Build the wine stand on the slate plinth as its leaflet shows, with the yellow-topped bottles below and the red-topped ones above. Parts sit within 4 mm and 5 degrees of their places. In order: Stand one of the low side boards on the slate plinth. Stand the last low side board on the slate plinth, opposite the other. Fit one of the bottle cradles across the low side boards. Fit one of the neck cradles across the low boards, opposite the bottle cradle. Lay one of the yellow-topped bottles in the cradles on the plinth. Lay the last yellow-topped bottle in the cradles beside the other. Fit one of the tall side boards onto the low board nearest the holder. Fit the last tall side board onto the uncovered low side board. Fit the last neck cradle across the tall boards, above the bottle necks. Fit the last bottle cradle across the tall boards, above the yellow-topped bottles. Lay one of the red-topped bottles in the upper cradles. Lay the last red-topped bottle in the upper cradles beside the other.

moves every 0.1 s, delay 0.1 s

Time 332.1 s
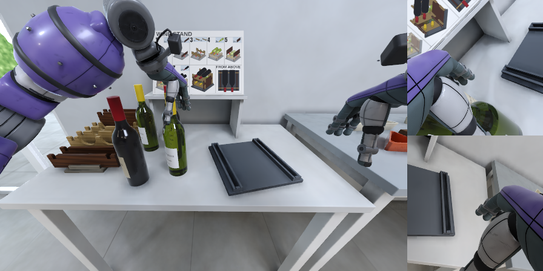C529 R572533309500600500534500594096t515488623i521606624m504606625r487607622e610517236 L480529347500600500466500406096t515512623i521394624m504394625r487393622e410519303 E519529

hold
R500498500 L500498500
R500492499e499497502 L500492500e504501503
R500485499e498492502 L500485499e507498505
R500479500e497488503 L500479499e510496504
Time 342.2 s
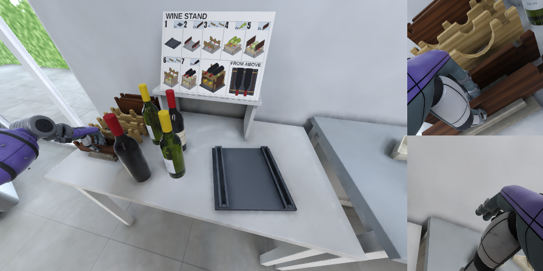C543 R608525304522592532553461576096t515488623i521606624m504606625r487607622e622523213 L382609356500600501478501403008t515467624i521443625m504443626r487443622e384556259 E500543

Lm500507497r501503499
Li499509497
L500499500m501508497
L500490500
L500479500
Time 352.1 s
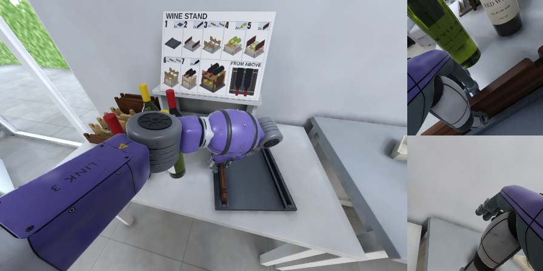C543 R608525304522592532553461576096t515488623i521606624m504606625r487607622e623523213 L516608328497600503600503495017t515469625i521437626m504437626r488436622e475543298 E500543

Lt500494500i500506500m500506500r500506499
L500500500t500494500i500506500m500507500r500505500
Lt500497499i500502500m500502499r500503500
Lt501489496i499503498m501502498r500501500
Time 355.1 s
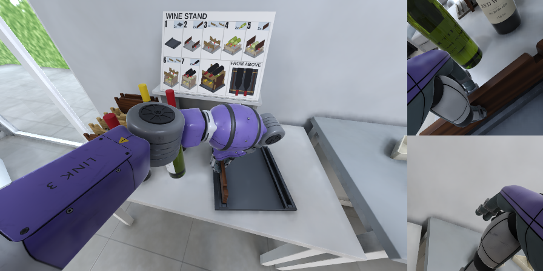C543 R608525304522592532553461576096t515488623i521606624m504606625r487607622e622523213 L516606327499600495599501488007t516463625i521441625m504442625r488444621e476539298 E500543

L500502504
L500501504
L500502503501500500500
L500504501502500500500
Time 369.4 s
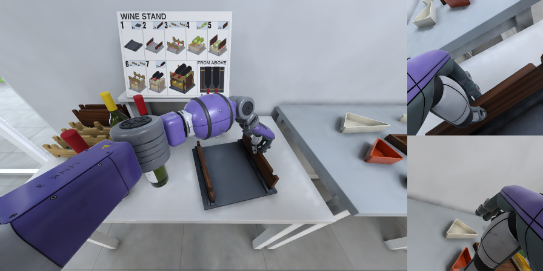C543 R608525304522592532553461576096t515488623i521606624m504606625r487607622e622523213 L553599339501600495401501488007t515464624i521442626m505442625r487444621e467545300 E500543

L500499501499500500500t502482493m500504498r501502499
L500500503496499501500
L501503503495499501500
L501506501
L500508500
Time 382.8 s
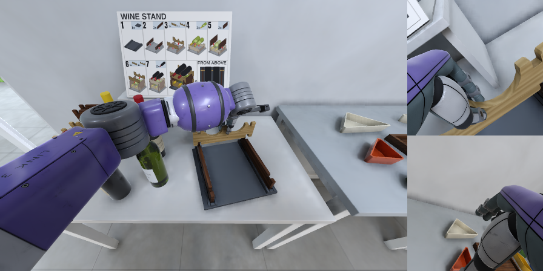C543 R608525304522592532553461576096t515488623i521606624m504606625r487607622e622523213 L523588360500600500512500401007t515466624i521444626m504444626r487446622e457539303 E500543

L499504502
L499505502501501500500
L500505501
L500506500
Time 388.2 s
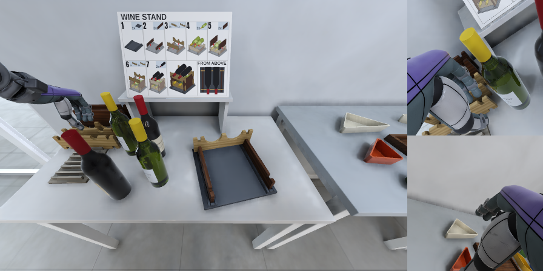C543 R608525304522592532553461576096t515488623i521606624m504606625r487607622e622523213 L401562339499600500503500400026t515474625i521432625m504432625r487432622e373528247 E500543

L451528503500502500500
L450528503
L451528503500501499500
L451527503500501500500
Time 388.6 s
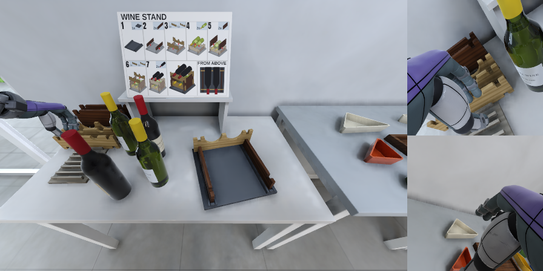C543 R608525304522592532553461576096t515488623i521606624m504606625r487607622e622523213 L381574341500600500501500400026t515474625i521432625m504432625r487432622e372529243 E500543

L454525502
L462521502
L474515501
L487507501
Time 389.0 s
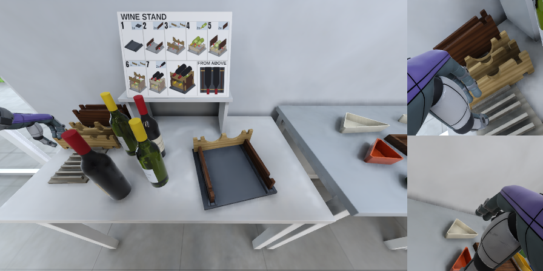C543 R608525304522592532553461576096t515488623i521606624m504606625r487607622e622523213 L365583341500600499501499400026t515474625i521432625m504432625r487432622e373531244 E500543

hold
hold
hold
L500500500
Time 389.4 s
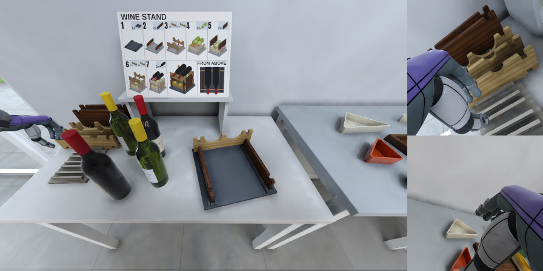C543 R608525304522592532553461576096t515488623i521606624m504606625r487607622e622523213 L362585342500600500500500400026t515474625i521432625m504432625r487432622e373532245 E500543

B501500500
B510500500
B525500500
B540500500
B548500499
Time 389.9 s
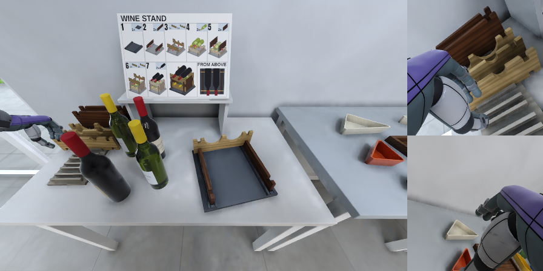C543 R608525304522592532553461575096t515488623i521606624m504606625r487607622e622523215 L362584342500600500501500400026t515474625i521432625m504432625r487432622e373532247 E500543

B548500499
B536500499
B519500500
hold
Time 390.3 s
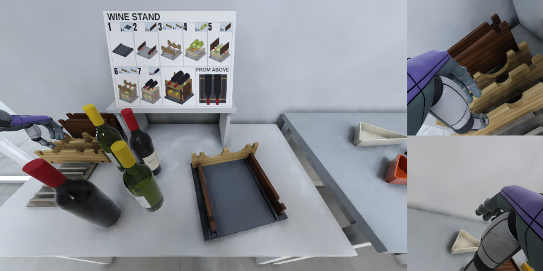C543 R608525304522592531553462576096t515488623i521606624m504606625r487607622e622523212 L362585341500600499501499400026t515474625i521432625m504432625r487432622e373532244 E500543

hold
hold
hold
hold
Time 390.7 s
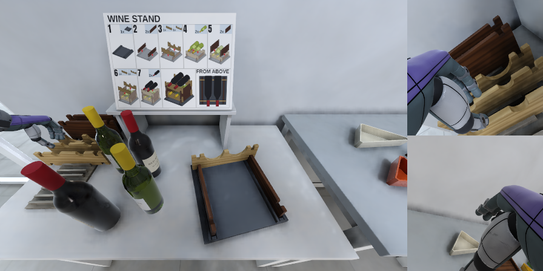C543 R608525304522592532553461575096t515488623i521606624m504606625r487607622e622523214 L362585342500600500501500400026t515474625i521432625m504432625r487432622e373532246 E500543

hold
hold
L500493499
L500489500
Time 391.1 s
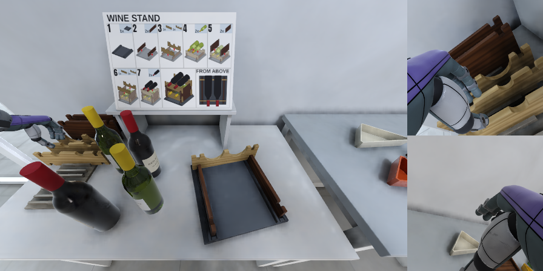C543 R608525304522592532553461576096t515488623i521606624m504606625r487607622e622523213 L362585342500600500501500400026t515474625i521432625m504432625r487432622e373532245 E500543

L500500500
L500518499
L499528499
L499527500501500500500
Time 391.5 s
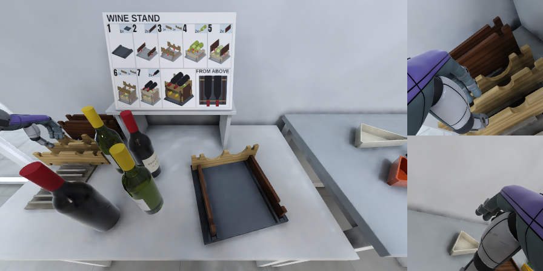C543 R608525304522592532553461576096t515488623i521606624m504606625r487607622e622523213 L362586341500600500501500400026t515474625i521432625m504432625r487432622e373532245 E500543

L500517500
hold
hold
hold
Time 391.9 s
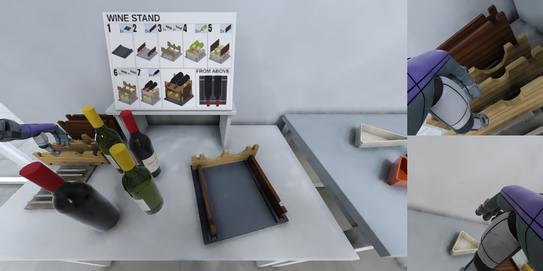C543 R608525304522592532553461576096t515488623i521606624m504606625r487607622e622523213 L361593341500600500501500400026t515474625i521432625m504432625r487432622e373534245 E500543

L500507501
L500514501t500496500i500501501m500503500r500503500
L500519500499500500500t500494500i500503501m500505500r500505500
L499520500t500494500i500504500m500505500r500505500
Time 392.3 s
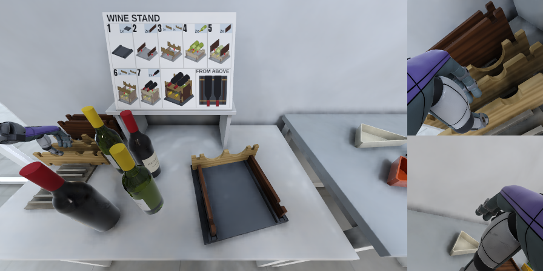C543 R608525304522592532553461576096t515488623i521606624m504606625r487607622e622523213 L362597342500600500500500400023t515472625i521432626m504434625r487434622e373535246 E500543

L500519500t500495500i500506500m500505500r500505500
L500517500t500495500i500506500m500505500r500505500
L500511500t500495500i500506500m500505500r500505500
Lt500495500i500506500m500505500r500505500
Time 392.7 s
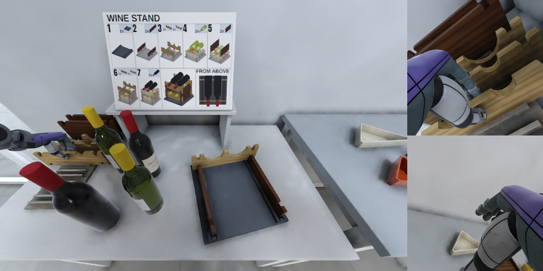C543 R608525304522592532553461576096t515488623i521606624m504606625r487607622e622523213 L361604342500600500501500400011t515466625i521439626m504440626r487440622e374537247 E500543

L500502500t500500499i500506499m500500499r500501500
Lt500493498i500503499m500502499r500501499
Lt501486495i499505497m500503498r500502499
Lt502480493i499508497m501505498
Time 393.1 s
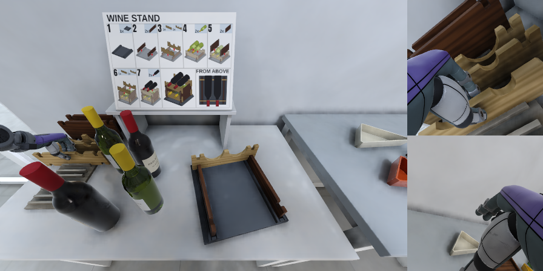C543 R608525304522592532553461576096t515488623i521606624m504606625r487607622e622523213 L361605342500600500501500400008t515466625i521442626m504442625r487442621e374538248 E500543

Lt502480493i499509497
hold
L500499500m500505498r501503499
L500490500
L500478499
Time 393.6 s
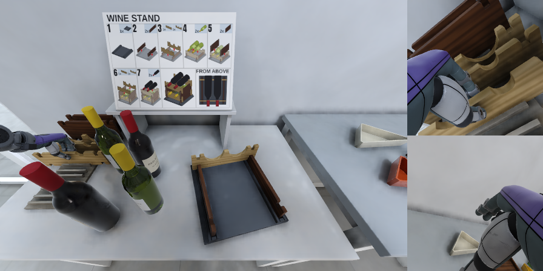C543 R608525304522592532553461576096t515488623i521606624m504606625r487607622e622523213 L361605342500600500500500400007t515464625i521442626m504442625r487442622e374538248 E500543

L500461495499501500500
L500451489498501500500
L502446482496502500500t500483494i500511496
L505448476494502500500
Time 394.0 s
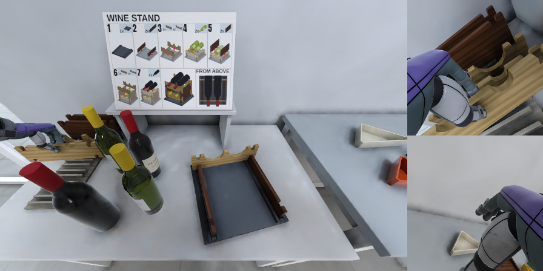C543 R608525304522592532553461576096t515488623i521606624m504606625r487607622e622523213 L361589338500600498499498400007t516463625i520441626m504442625r488443621e373533244 E500543

L510449472493503500500
L515451471493503499500
L522455473494503499500
L528456476495502498500
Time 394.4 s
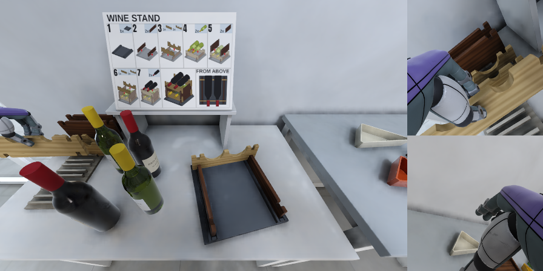C543 R608525304522592532553461576096t515488623i521606624m504606625r487607622e622523213 L366568327499599489496489401007t516464625i521441626m504442625r488443621e371527236 E500543

L535457480496502498500
L540461484497501497500
L544464488498501497500
L547466491498500497500
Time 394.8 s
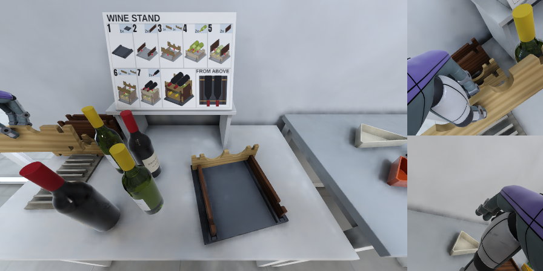C543 R608525304522592532553461576096t515488623i521606624m504606625r487607622e622523213 L380551318501599485493485401007t516464625i521441626m504442625r488443621e371524232 E500543

L550468492499500497500
L551470493499500497500
L552472493500500496500
L552474492500499496500
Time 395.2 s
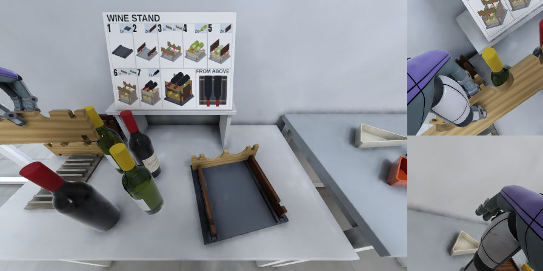C543 R608525304522592532553461576096t515488623i521606624m504606625r487607622e622523213 L401538315504599484493484402007t516464625i521441626m504442625r488443621e371524238 E500543

L553476490500499497500
L553478489500499497500
L554480487499499497500
L553482485499498497500
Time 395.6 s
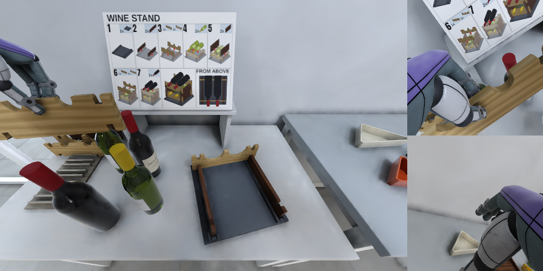C543 R608525304522592531553461576096t515488623i521606624m504606625r487607622e622523213 L420530311508598484494485401007t516464625i521441626m504442625r488443621e374524250 E500543

L553485483499498498500
L553488481499498498500
L554493481499498499500t499483494m500506498r500501500
L556498480498497499500
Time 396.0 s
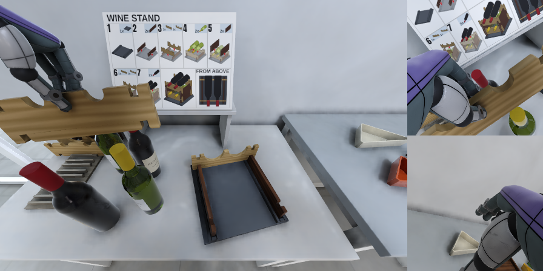C543 R608525304522592531553461576096t515488623i521606624m504606625r487607622e622523213 L444523302512598484496484401007t516464625i521441626m504442625r488443621e382521266 E500543

L555504481498496499500
L553511483498496500500
L553519485498496501500
L552525488498496501500
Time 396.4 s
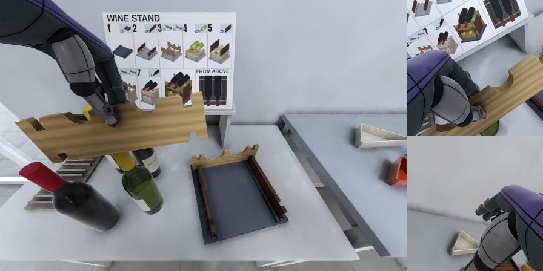C543 R608525304522592531553461576096t515488623i521606624m504606625r487607622e622523213 L467526294512598482502482402007t516464625i521441626m504442625r488443622e395514282 E500543

L549530492498495501500
L547534494499495502500
L546536495500496502500
L545538495501497502500
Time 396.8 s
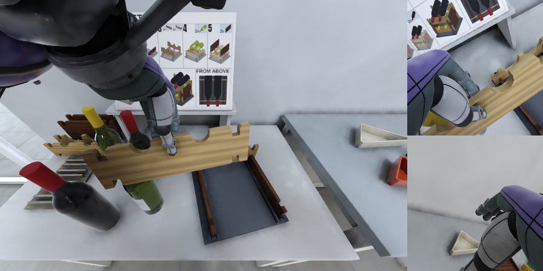C543 R608525304522592531553461576096t515488623i521606624m504606625r487607622e622523213 L487539291510598481509480402007t516464625i521441626m504442625r488443622e414512295 E500543

L543537496502497502500
L544538496503498503500
L544538495505499503500
L544538495506499503500
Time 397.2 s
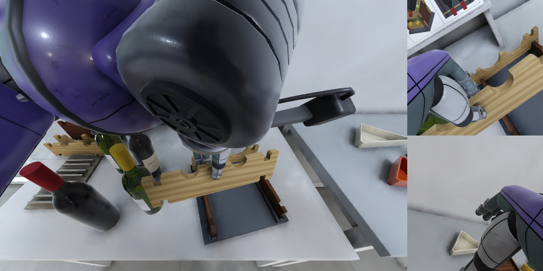C543 R608525304522592531553461576096t515488623i521606624m504606625r487607622e622523213 L505555289506599485513484402007t516464625i521441626m504442625r488443622e436516302 E500543

L543538495507500503500
L542539494507500502500
L538542494507501502500
L532543496507501502500
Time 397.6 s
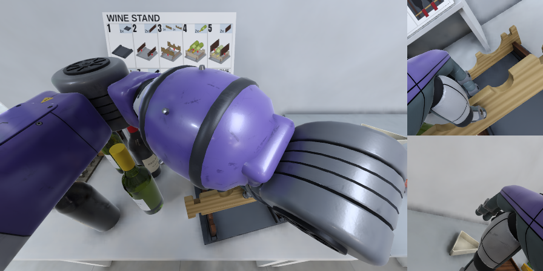C543 R608525304522592531553461576096t515488623i521606624m504606625r487607622e622523213 L522572286502600494513494401007t516464625i521442626m504442625r488443622e459521304 E500543

L521538498505501501500
L510529499
L503516500
hold
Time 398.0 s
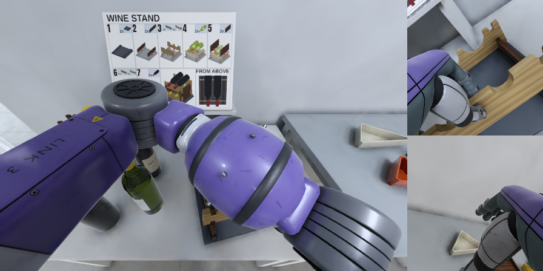C543 R608525304522592532553461576096t515488623i521606624m504606625r487607622e622523213 L530586286500600500512500401007t516464625i521442626m504442626r488443622e471529301 E500543

hold
hold
L499501500501500500500t501482493m501505498r500503499
L499503501502500500500
L499504501503501501500
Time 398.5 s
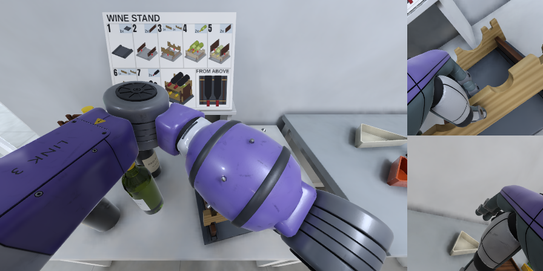C543 R608525304522592532553461576096t515488623i521606624m504606625r487607622e622523213 L530587286500600501512501401007t516464625i521441626m504442626r487444622e471530301 E500543

L500504501
L500505500
L500507500
L500508500
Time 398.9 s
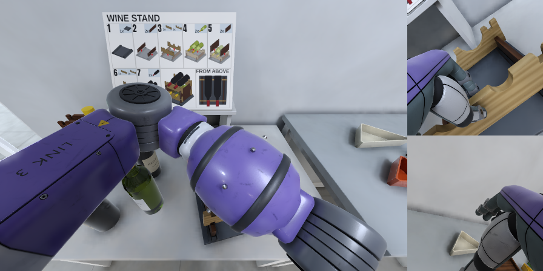C543 R608525304522592532553461576096t515488623i521606624m504606625r487607622e622523213 L530589286499600503511503401007t516464625i521441626m504442626r487444622e472530301 E500543

L500508500
L500508500
L500508500
L500509500
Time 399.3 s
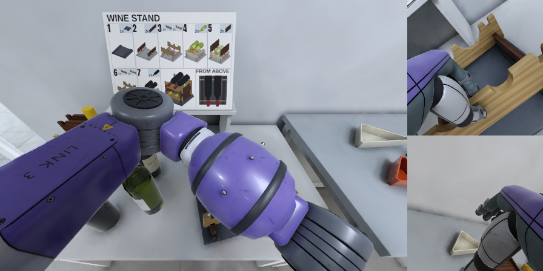C543 R608525304522592532553461576096t515488623i521606624m504606625r487607622e622523213 L530593286499600503511503401007t516464625i521441626m504442626r487444622e472532301 E500543

L500509500
L500509500
L500508500
L500506500
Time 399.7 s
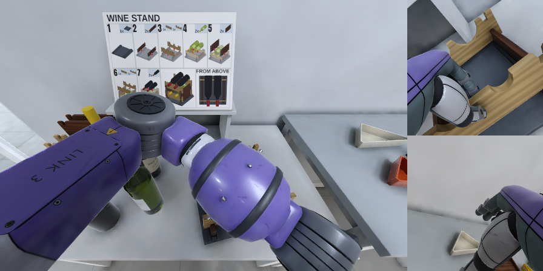C543 R608525304522592532553461576096t515488623i521606624m504606625r487607622e622523213 L530597286499600503511503401007t516464625i521442626m504442626r487444622e472534300 E500543

L500503500
hold
hold
Lt500491497i500505498m500502499r500501500
L500500500t500500501i500501500m500501500r500500501e497507500
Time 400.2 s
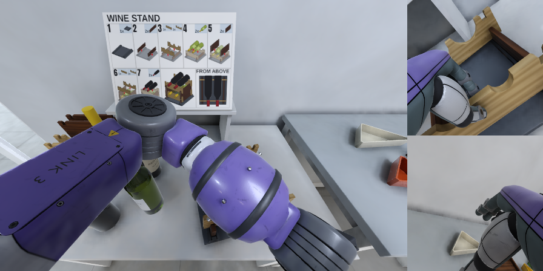C543 R608525304522592532553461576096t515488623i521606624m504606625r487607622e622523213 L530598286500600503511503401007t516464625i521442626m504443625r487444622e472535300 E500543

Lt500501500i500499500m500499500r500499500e496511500
L500499500t500501500i500498500m500498500r500498499
L500499500t500501499i500498500m500497500r500497499e497509500
L500497500t500502499i500497500m500497500r500497500e498509499
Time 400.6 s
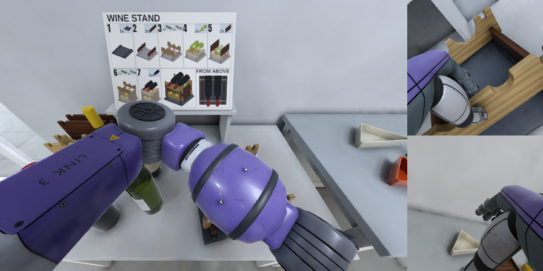C543 R608525304522592532553461576096t515488623i521606624m504606625r487607622e622523213 L530598286499600503511503401011t516466625i521440626m504441626r487442621e472538300 E500543

L499489500t500508500i500493500m500492500r500491500
L499480500t499512500i500488500m500488500r500487500
L498476501498502501500t499516500i500485500m500485500r500483500
L497477502496506502500t499517500i500484500m500484500r501487501
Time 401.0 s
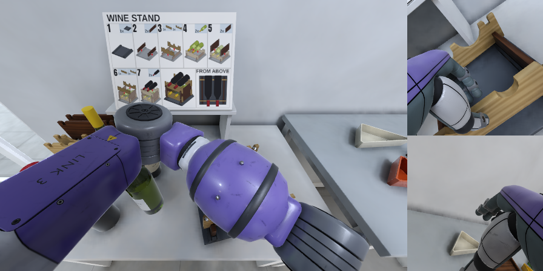C543 R608525304522592532553461576096t515488623i521606624m504606625r487607622e622523213 L530592286499600503511503401031t516476625i521430626m504430626r487431621e471539300 E500543

L494483504494510505500t500517500i500483500m500483500r500485501
L491490505492514507500t500517500i500483500m500483500r500483500
L490495505491516507500t500518499i500483499m500483499r500482499
L490496505491516507500t500517498i499488499m500483499r500482499e480488504
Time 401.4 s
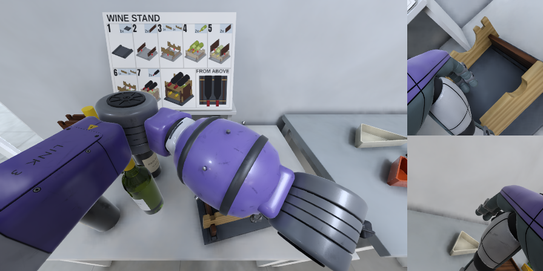C543 R608525304522592532553461576096t515488623i521606624m504606625r487607622e622523213 L527586287492599494495494400075t515498625i521407626m504408626r487409622e465534302 E500543

L491498505491516507500i499492499r500489500e482479504
L491498505491517507500t500506499i500494499m500494500r500493500e483478503
L490498505491517507500e483486502
L490497505491516507500
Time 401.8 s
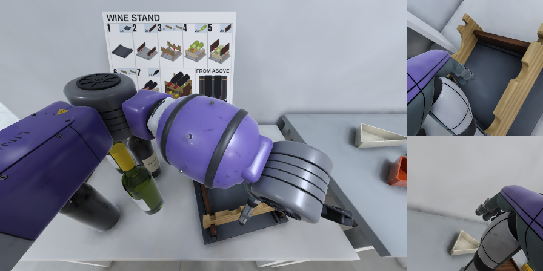C543 R608525304522592532553461576096t515488623i521606624m504606625r487607622e622523213 L522585289479597485473480406096t515512623i521395625m504394625r487394622e458527304 E500543

L490498505490517508500
L490499505491516508500
L491498505491516508500
L491497505490516508500
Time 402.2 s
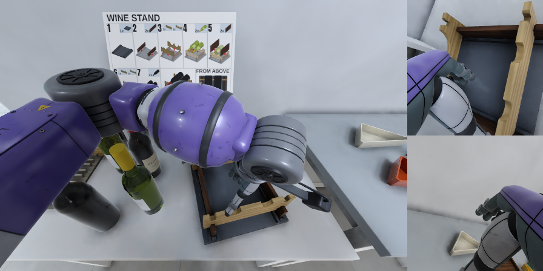C543 R608525304522592532553461576096t515488623i521606624m504606625r487607622e622523213 L517584291464591479456464418096t515512623i521395625m504394625r487393622e452525304 E500543

L491496505490515508500
L490496505490515508500
L490496505489515508500
L491496505489515508500
